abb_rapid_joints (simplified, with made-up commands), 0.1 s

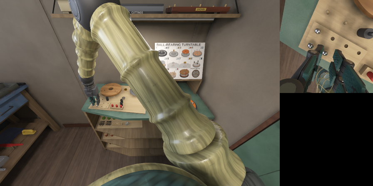R joints 134 -14 12 90 1 -42 40, 790 17 67, 0 1 -100, -39 -92 -1, 24. Torso joints 634. Camera 126 -40 614, 69 -36 -63, -46 -89 0
MoveAbsJ [134.3,-13.5,12.4,90.4,1.1,-42.0,40.1], v10, fine, tool0;
g_MoveTo 24.0;
Set_torso [634.2];

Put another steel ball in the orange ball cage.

MoveAbsJ [133.6,-13.7,12.2,90.2,1.1,-41.5,40.2], v30, fine, tool0;
